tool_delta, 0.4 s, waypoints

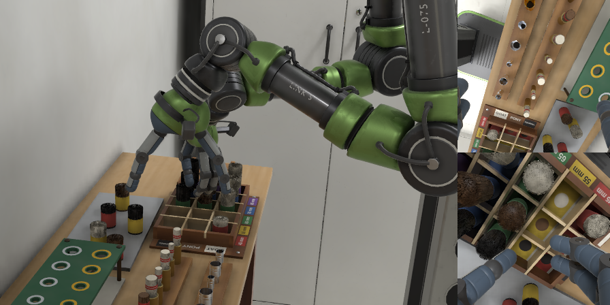R -37 581 1337, -4 100 -3, 55 0 -84, 34, tips 0 -26 145, 12 25 146, -12 25 147. L -56 452 1043, 0 100 0, -99 0 -13, 126, tips 0 75 145, 12 -74 147, -12 -74 147. Base. Camera 675, 2 36 93, 100 -5 0

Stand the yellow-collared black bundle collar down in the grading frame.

R372482512500505494501t500500500i500500500m500499500 L501501500
